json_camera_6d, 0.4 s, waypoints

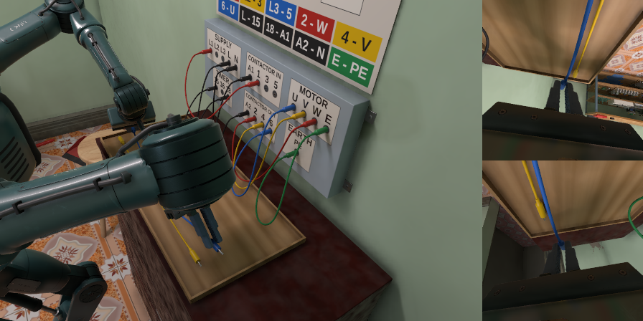R -57 155 672, 40 91 10, 76 -39 52, 11. L -309 -95 970, -28 22 93, -91 25 -34, 11. Base. Camera 1465, 5 -79 -62
{"right": {"position": [-0.057, 0.155, 0.672], "rotation": [-0.516, 0.132, 0.846, 0.756, -0.393, 0.523], "gripper": 0.011}, "left": {"position": [-0.309, -0.095, 0.970], "rotation": [0.312, 0.942, -0.127, -0.907, 0.255, -0.336], "gripper": 0.011}, "base": [0.000, 0.000, 0.000]}

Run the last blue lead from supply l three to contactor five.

{"right": {"position": [-0.049, 0.058, 0.649], "rotation": [-0.706, 0.177, 0.686, 0.442, -0.647, 0.622], "gripper": 0.000}, "left": {"position": [-0.282, -0.174, 0.924], "rotation": [0.088, 0.962, -0.258, -0.993, 0.105, 0.051], "gripper": 0.000}, "base": [0.000, 0.000, 0.000]}
